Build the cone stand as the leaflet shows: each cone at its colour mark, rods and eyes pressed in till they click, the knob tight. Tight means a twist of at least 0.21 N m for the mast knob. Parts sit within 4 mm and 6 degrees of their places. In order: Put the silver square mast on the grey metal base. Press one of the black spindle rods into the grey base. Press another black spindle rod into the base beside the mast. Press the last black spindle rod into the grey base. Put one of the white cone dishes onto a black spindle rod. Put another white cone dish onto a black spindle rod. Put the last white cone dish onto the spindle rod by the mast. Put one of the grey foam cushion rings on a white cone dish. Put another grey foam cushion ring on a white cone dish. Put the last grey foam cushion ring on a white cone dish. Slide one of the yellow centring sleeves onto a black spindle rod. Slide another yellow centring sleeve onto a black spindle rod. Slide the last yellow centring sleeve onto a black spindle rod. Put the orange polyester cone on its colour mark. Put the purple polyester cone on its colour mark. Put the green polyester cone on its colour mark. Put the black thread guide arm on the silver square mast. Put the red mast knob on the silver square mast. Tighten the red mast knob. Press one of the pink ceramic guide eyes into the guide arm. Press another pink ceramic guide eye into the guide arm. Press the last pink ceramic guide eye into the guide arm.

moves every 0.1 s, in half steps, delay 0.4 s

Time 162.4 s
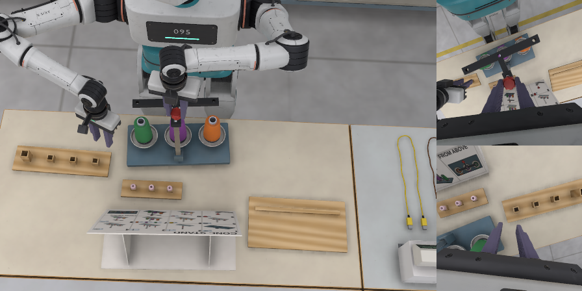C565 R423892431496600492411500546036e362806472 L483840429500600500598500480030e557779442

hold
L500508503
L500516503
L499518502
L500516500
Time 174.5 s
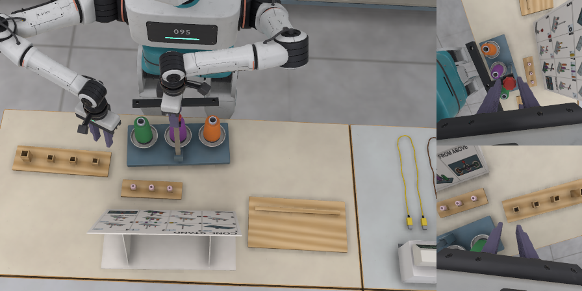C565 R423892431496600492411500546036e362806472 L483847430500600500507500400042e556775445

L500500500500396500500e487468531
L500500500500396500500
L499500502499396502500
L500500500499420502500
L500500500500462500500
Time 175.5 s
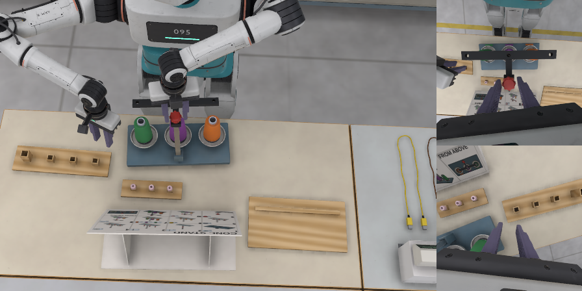C565 R423892431496600492411500546036e362806472 L482847430500600500598500519042e550762457

hold
L500500500500500500493
hold
L500500500500524500500
L500500500500568500500
L500500500500596500500e515524473
L500500500500602500500
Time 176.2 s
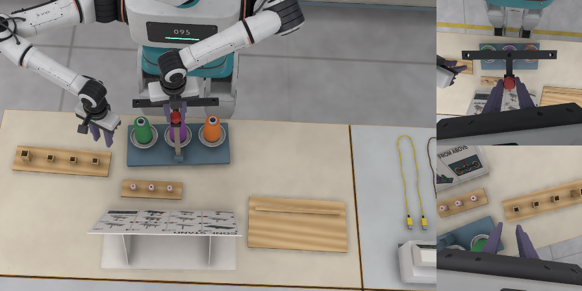C565 R423892431496600492411500546036e362806472 L482847430500600500598500518030e550762457

L500500500500604500500
L500500500502604501500
L500500500502604501500e514530475
L499500502502604501500
L499500502502604501500
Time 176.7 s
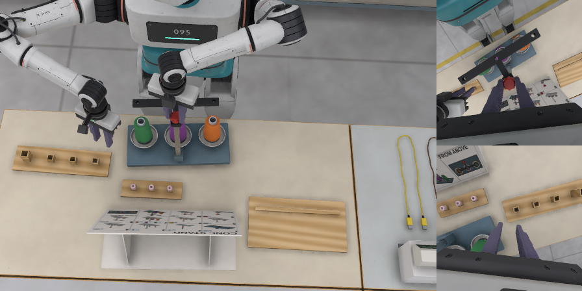C565 R423892431496600492411500546036e362806472 L483847430501600500585499447030e554769450

L499500502502604501500
L499500502502604501500e506528481
L500500500503606500500
L500500500503606500500
L500500503501604498500e500526484
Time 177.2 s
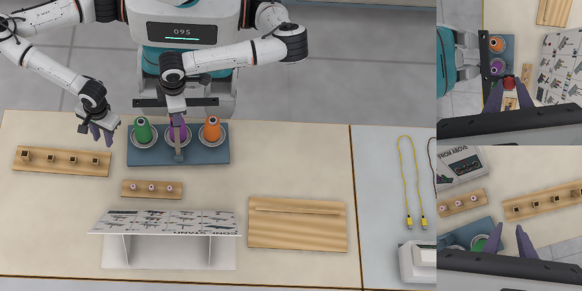C565 R423892431496600492411500546036e362806472 L483847430500600499500499400030e556778443

L500500503500604500500
L499500502500604500500
L500500500501604498500
L500500500500604500500e498522490
L499500502500604500500
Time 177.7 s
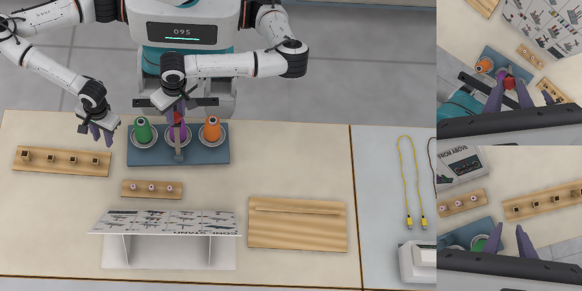C565 R423892431496600492411500546036e362805472 L482847430500600499415500447030e557785439

L499500502500606500500
L499500502502606501500
L500500500502604501500e499520492
L500500500502580501500
L499500502502538501500
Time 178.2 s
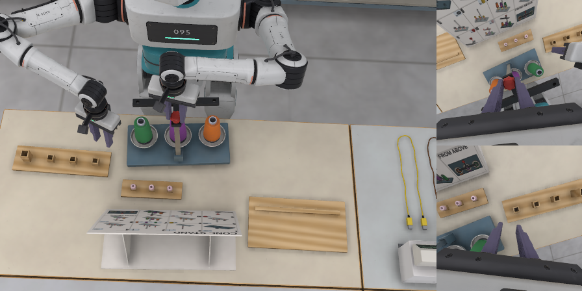C565 R423892431496600492411500546036e362806472 L483847430501600500410501544030e556792435

hold
hold
hold
hold
hold
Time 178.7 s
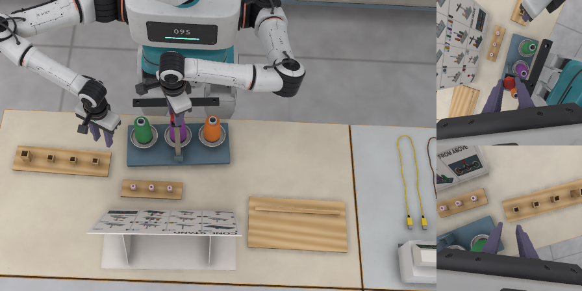C565 R423892431496600492411500546036e362806472 L483847430501600500457501590030e555796434

hold
hold
L499500502502500501514
L499500502502500501512
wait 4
L500500500500476500500
L500500500500436500500
L500500500500408500500
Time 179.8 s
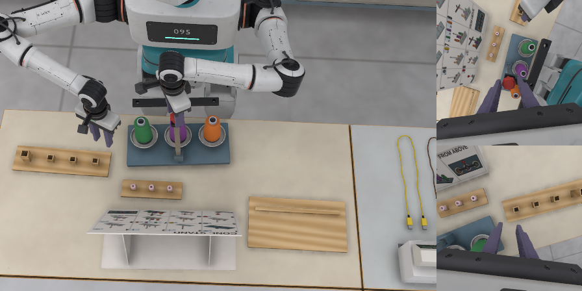C565 R423892431496600492411500546036e362806472 L482847430500600500457500590042e555796434

L501500498500400500500e507474511
L500500500500398500500
L502500501500398500500
L500500500500398500500
L500500500499398502500e504474514
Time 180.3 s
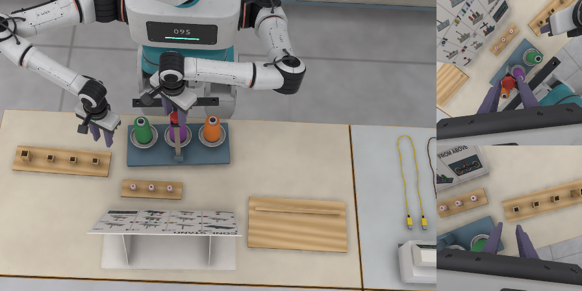C565 R423892431496600492411500546036e362805472 L482847430500600500413500548042e556792435

L500500500499400502500
L500498500500400500500
L500500500502398501500e500472516
L500500500502398501500
L500498500500400500500
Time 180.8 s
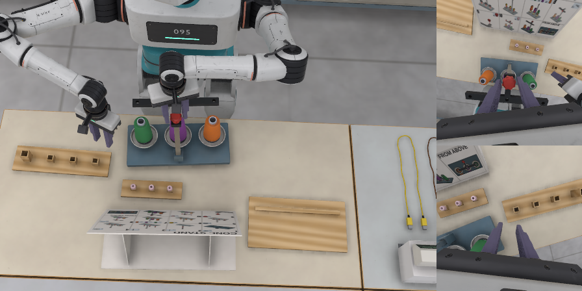C565 R423892431496600492411500546036e362806472 L482847430500600499411500454042e557785439

L500500500500400500500
L500500500500398500500e498468521
L500500500500398500500
L499500502499400502500
L500500500499400502500
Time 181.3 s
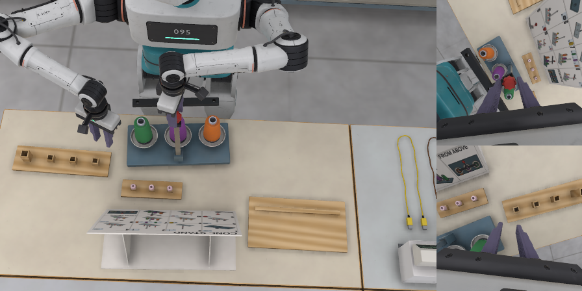C565 R423892431496600492411500546036e362806472 L482847430500600500489500401042e556778443

L500500500500398500500e487466528
L500500500500398500500
L498498499500400500500
L500498500500400500500
L500500500500400500500e480468533
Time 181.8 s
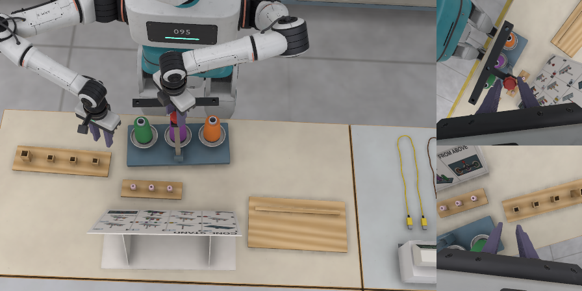C565 R423892431496600492411500546036e362806472 L483847430500600500577500436042e554769450

L500500500500400500500
L500500500500422500500
L500500500500464500500
L500500500500492500500
hold
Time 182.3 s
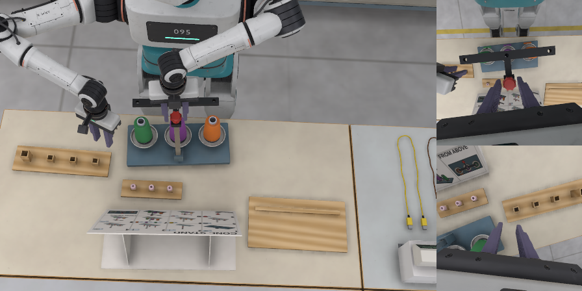C565 R423892431496600492411500546036e362806472 L482847430500600500598500518042e551762456

L500500500500502500484
hold
L500500500500500500500
hold
hold
hold
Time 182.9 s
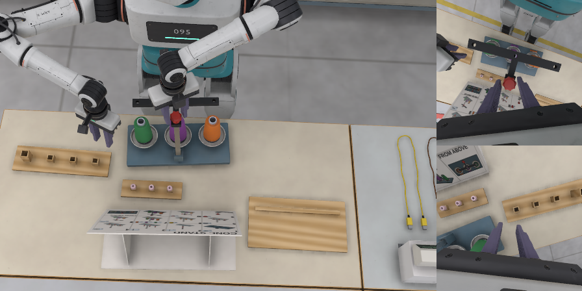C565 R423892431496600492411500546036e362806472 L482847430500600500590500543042e549760459

L500500500500524500494
L500500500500566500500
L500500500500592500500
L500500500500600500500
L500500500500600500500e516528475
L500500500502600501500
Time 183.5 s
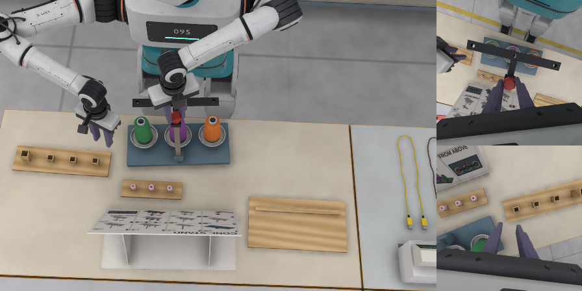C565 R423892431496600492411500546036e362806472 L482847430500600500596500529030e550762457

L499500502502602501500
L497500500502602501500e514528475
L499500502502602501500
L499500502503602503500
L499500502503600503500
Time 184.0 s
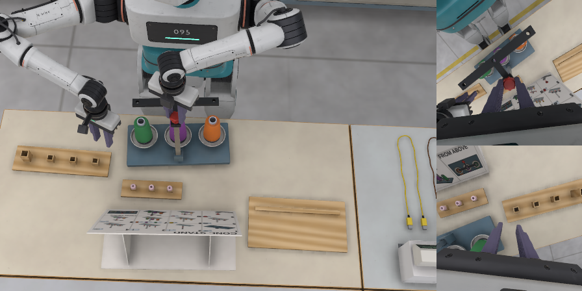C565 R423892431496600492411500546036e362806472 L483847430501600500578499438030e554770449

L499500502502600501500e506528481
L499500502503602500500
L499500502503602500500
L500500503502602501500e503526484
L500502503500602500500
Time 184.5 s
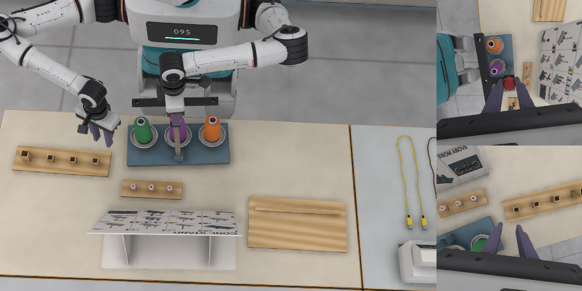C565 R423892431496600492411500546036e362806472 L482847430500600499492499400030e557778443

L500502503500602500500
L500502500500600500500
L500502500500600500500e499524489
L499502502500602500500
L499502502500602500500
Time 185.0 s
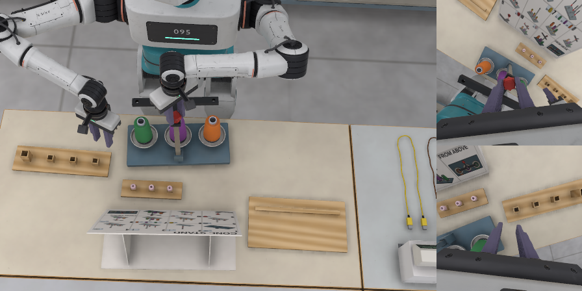C565 R423892431496600492411500546036e362805472 L482847430500600500412500452030e557786438

L499502502502602501500
L499502502502602501500e499520492
L500502503502602501500
L500502503502578501500
L499502502502536501500
